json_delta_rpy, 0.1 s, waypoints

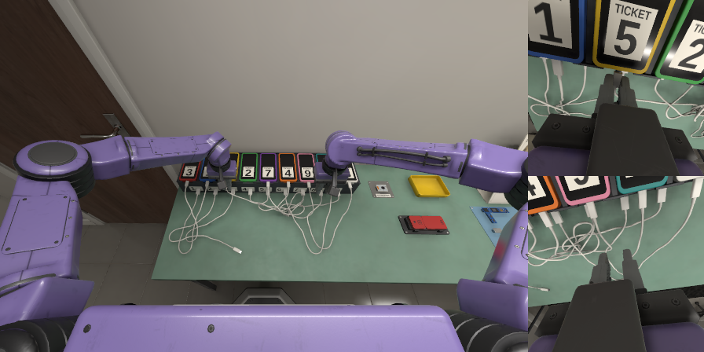R 474 -203 953, 0 0 -100, -1 -100 0, 22. L 529 143 892, -2 0 -100, -1 -100 0, 11. Base. Head 0 55. Camera 121 0 1537, 57 0 -82, 0 -100 0

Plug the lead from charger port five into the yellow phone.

{"right": {"position": {"x": 0.6, "y": 0.1, "z": -0.3}, "rotation": {"roll": 0.5, "pitch": -0.1, "yaw": 0.4}}, "left": {"position": {"x": 11.9, "y": 0.5, "z": 0.9}, "rotation": {"roll": 0.0, "pitch": -0.6, "yaw": -0.1}, "grip": 0.00}, "head": {"pan": 0.2, "tilt": -0.1}}
